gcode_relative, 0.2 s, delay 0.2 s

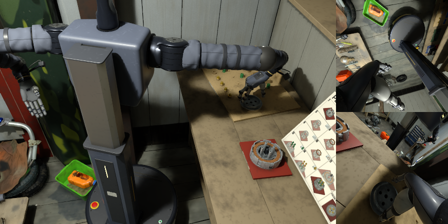R 362 -553 859, 0 0 -100, -50 86 0, 96, tips 15 -12 123, 23 102 125, 6 107 125, -10 40 66, -22 39 60. L 11 376 912, -63 -77 -9, -1 -11 99, 96, tips 15 12 123, 21 -106 124, 4 -106 125, -13 -107 122, -28 -104 102. Base. Camera -802 -437 1798, 70 19 -69, 25 -97 -1

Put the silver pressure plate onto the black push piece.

T1 G91 G1 X0.0 Y0.3 Z-2.6
